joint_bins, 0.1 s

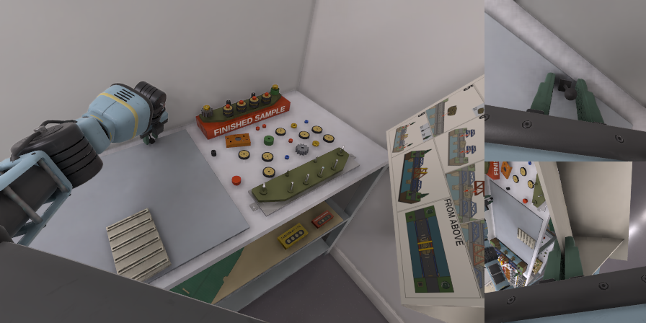R joints 128 62 -83 79 -56 101 -146, 479 -365 1256, 5 51 -86, -7 -86 -51, 3. L joints 87 30 -71 31 -130 72 76, 655 502 880, 15 38 -92, 94 -33 2, 29. Torso joints 480. Base. Head 15 46. Camera 139 21 1403, 67 18 -72, 26 -97 0

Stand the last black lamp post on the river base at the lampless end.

128 128 128 128 128 128 128 8 128 128 128 128 128 128 128 54 128 128 128 128 128 128
